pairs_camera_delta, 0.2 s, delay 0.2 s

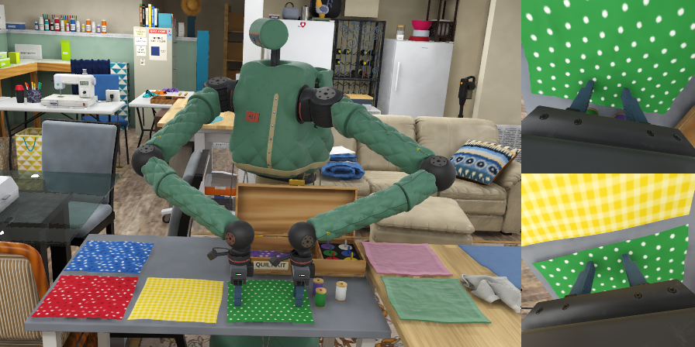R -71 384 1624, -4 96 27, -3 -27 96, 50. L 116 389 1638, -5 96 28, -3 -29 96, 50. Base. Camera 836, 5 -96 -28

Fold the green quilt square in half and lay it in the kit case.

R: position x=-1 y=+3 z=+1 | L: position x=+0 y=+3 z=+1 | base forward=+0 left=+0 turn_left=+0.0
